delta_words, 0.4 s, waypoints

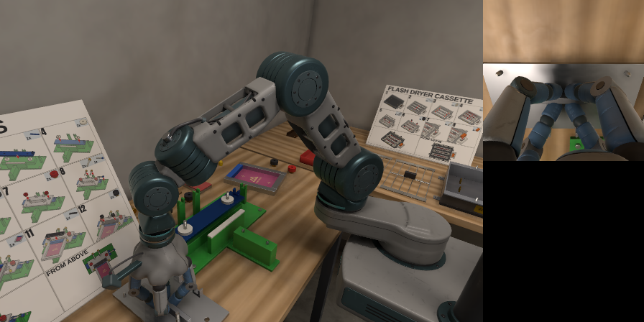R -128 523 420, 1 100 0, -17 0 99, 13, tips 0 -16 157, 16 0 157, 0 16 156, -16 0 156. Base. Camera 551, 2 44 90, 100 -5 0

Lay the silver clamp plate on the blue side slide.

R right 5 up 43 away 12 ccw 4 close 13t500525484i464499473m500465474r536499473 B500500500
